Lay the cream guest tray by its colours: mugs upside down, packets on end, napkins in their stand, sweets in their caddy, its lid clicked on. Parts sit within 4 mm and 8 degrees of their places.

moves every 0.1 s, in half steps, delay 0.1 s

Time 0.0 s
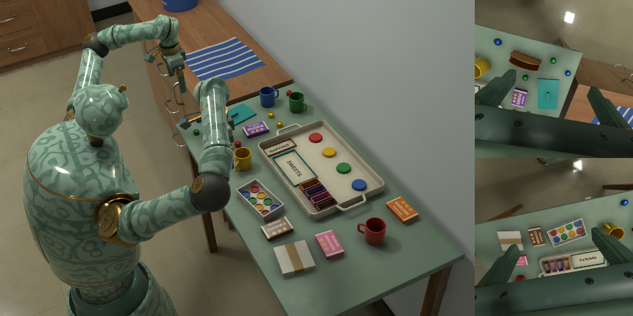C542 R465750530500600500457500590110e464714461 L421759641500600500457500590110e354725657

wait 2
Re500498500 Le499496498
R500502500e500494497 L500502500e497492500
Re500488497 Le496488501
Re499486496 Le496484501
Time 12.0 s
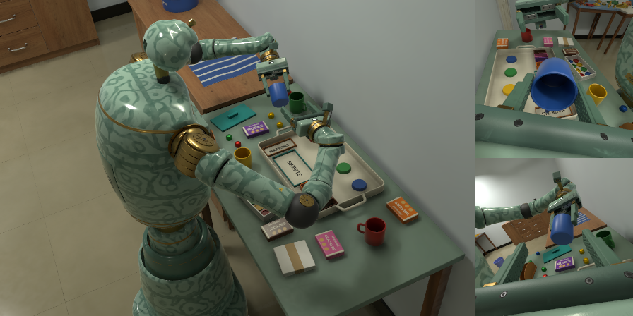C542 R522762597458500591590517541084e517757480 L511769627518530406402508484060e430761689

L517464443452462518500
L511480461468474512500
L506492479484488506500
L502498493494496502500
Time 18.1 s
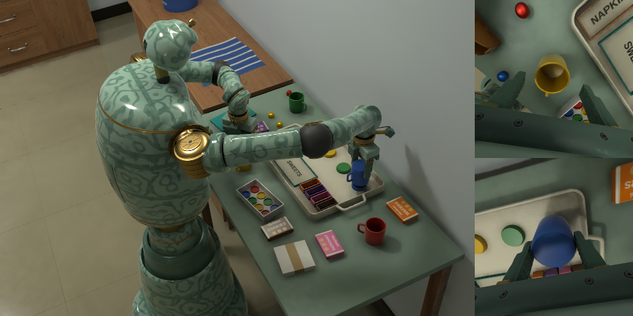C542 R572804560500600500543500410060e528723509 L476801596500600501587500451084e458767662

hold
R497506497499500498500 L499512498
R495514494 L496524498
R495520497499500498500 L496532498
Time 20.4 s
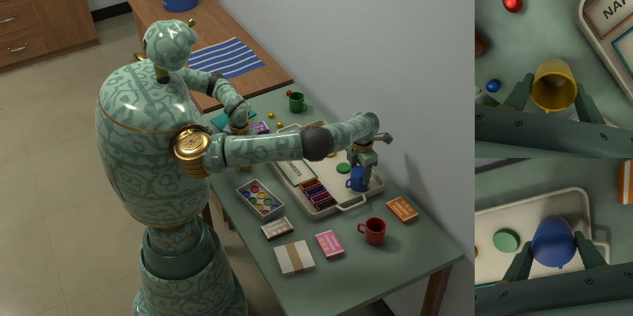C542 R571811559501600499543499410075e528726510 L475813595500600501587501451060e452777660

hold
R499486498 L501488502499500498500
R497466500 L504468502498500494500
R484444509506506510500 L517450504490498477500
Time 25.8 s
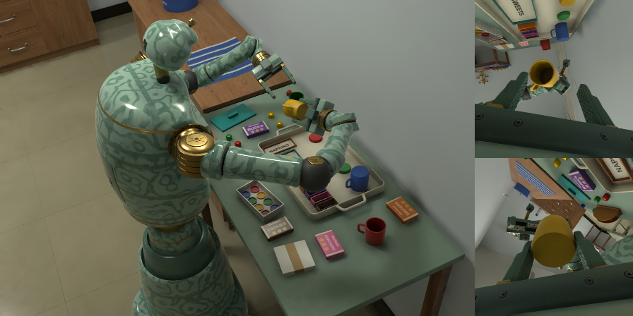C542 R526773603442535573469573440060e526741497 L516771634548540422587465536081e424783677

R558576500458460425500 L536570596558470558500
R562580501451468426500 L536572599558470558500
R564578503447474427500 L533570596557470556500
R564574500442482428500 L528568590558470558500
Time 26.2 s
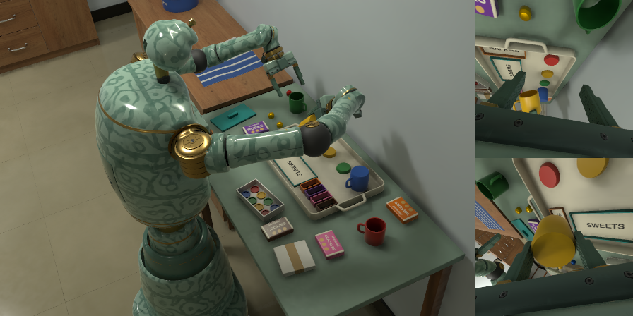C542 R539790602457582539524551418060e528729517 L524787656534585458588487545084e435765684

R558566500444490430500 L523562581557470556500
R545552500457494445500 L519550561545478543500
R533540501471498464500 L513538539532486528500
R517524501486500483500 L505522517517494514500
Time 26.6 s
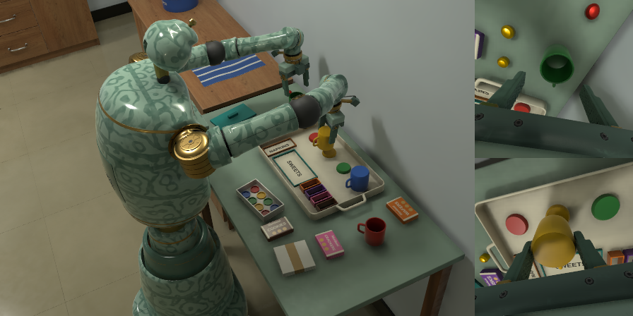C542 R551802602496600503543505410060e524721538 L528799672504600496581499559084e453753676

R504508502496500493500 L501508502
hold
R497498500500500500500
hold
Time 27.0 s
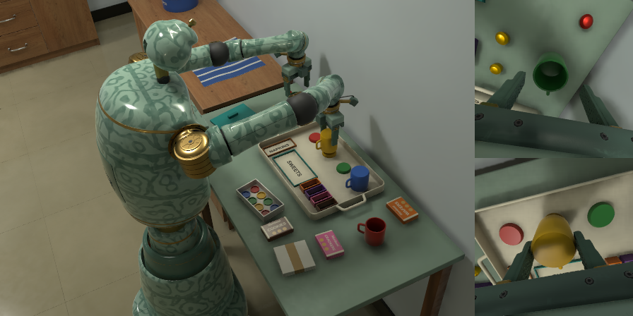C542 R552804602501600500543499410060e522722542 L529801673500600501580499560084e457752673

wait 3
R499498498
L500498497
hold
L499498498
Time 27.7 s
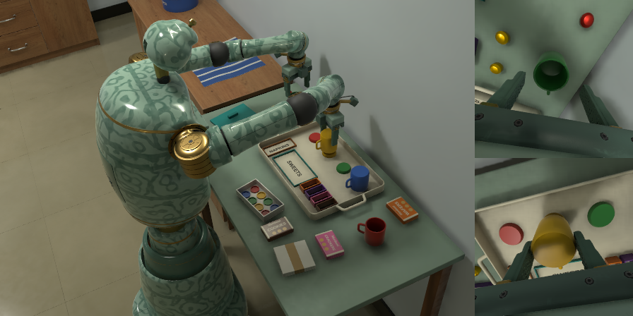C542 R552805602501600499543499410060e522722542 L529801673500600501580499560084e457752672

hold
hold
R500506500500502500500 L496512498500492500500
R502514499 L495526497500486500500
R502520499 L495534497500488500500
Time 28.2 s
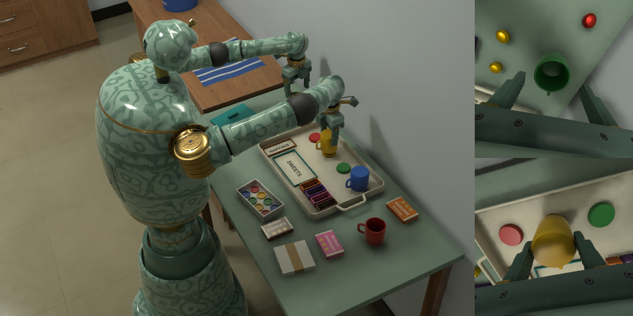C542 R552806602501600499542499409060e522723542 L528803673500600501578499563084e456753672

R502518499 L496534498500492500500
R499516498 L496532498
R499512498 L499526498500498500500
R500510500 L499518498
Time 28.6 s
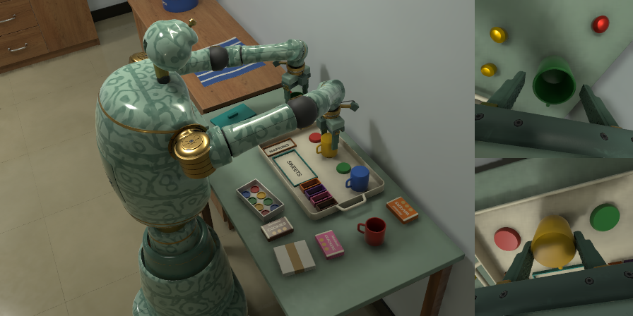C542 R552810602501600499542499409060e522726543 L528810673500600501574500567084e456756672

R500508500 L499512498
R497504500
hold
hold
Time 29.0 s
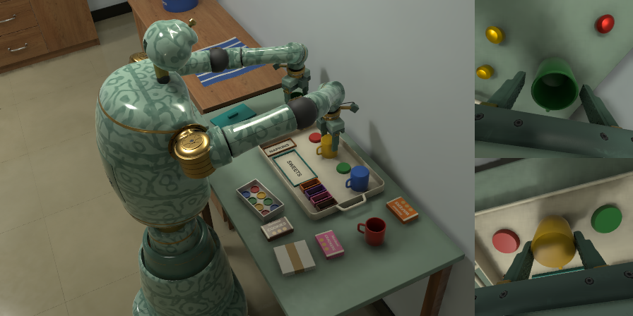C542 R553811602501600499542499409060e522727543 L528813672500600501574500567084e456758671

L500498500500500500469
hold
hold
hold
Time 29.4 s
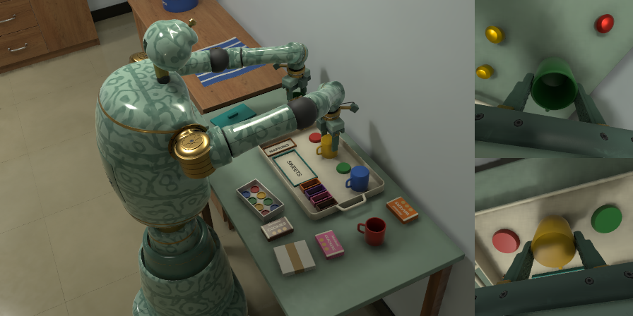C542 R553811602501600499542499409060e522727543 L528813672500600500574500567060e456758671

hold
hold
R497500500500500500516 L499498498500500500490
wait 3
R502484499 L499486498499500496500
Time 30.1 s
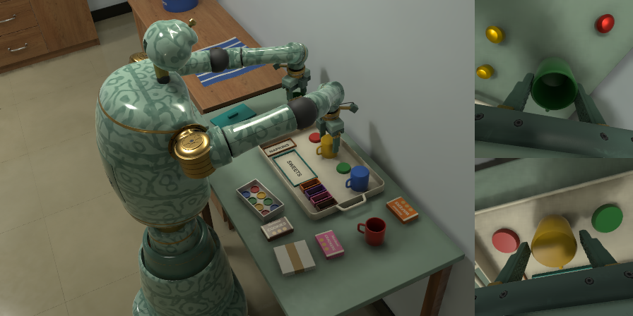C542 R552811602501600499542499409076e522727544 L528813672500600500574500567060e456758671

R502462499 L500466494499502490500
R490442498508506509500 L501452483499508474500
R473430497521518530500 L505450469496516450500
R461428495532528546500 L503450458493522432500
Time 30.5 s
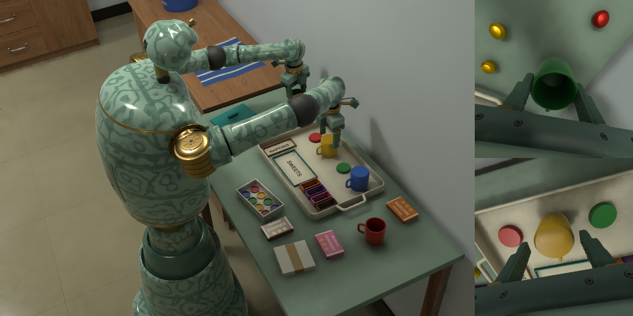C542 R552805602499600501541502409076e523723541 L528807671509600500575493565060e451758676

R449426494540534558500 L501444446493530422500
R442422492547538566508 L497436436493538416500e389564528
R438418490549542569500e515532381 L492428424490546419500
R438414487549542571500 L486422414488552425500
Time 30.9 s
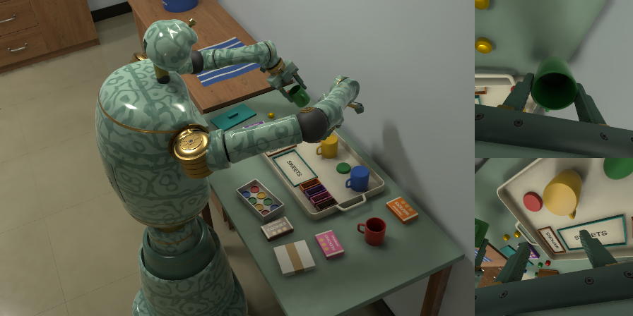C542 R542789601465588533510539408084e528724521 L529795660559580489573454550060e429769685

R441414488549542571500 L477420403484554439500
R446418486551542570500 L470422396475558453500
R451426487551540570500 L468424393464560471500
R460438487547538566500 L465426396451558487500e523518480
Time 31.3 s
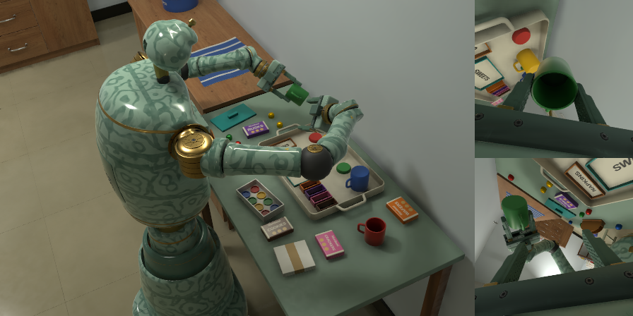C542 R529772599448544573458560433084e527735495 L525779639576545453562428531060e417775686

R473458487536530551500 L465430403440554502500e536530466
R482478489525520534500 L466440415434548510500e538536459
R490492495513510518500 L473458436444534512500
L483476456460520511500
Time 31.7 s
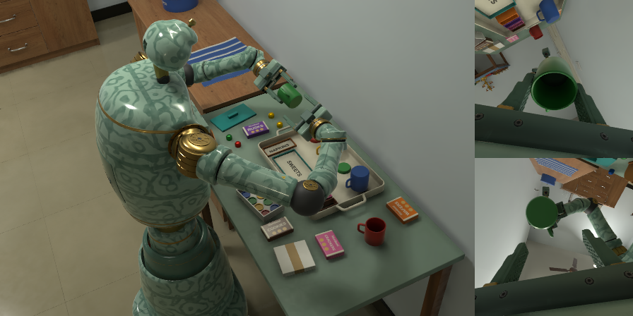C542 R522762597457504590424553461084e520748481 L517765619550515415573440533060e423780680

L492488478478510506500
hold
hold
hold
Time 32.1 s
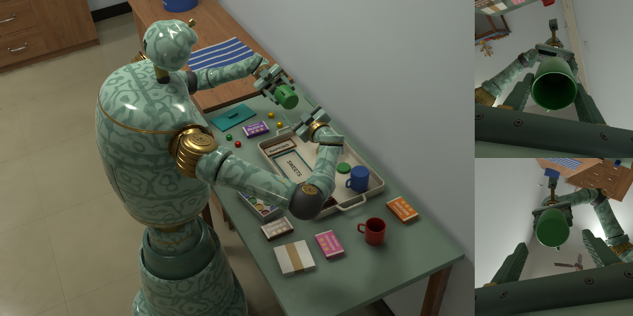C542 R522762597458501591422551463084e519749480 L515762613542500409579450536060e425784676

L499500498
R497498503
R493500514500502500500
R488500526
R485500534
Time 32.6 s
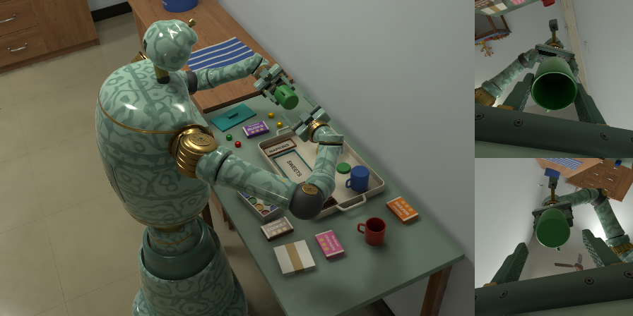C542 R521762598458501591422551464084e520750481 L515762613542500409579450536060e425784676

R483498539
R485498534
R488500526
R492500518
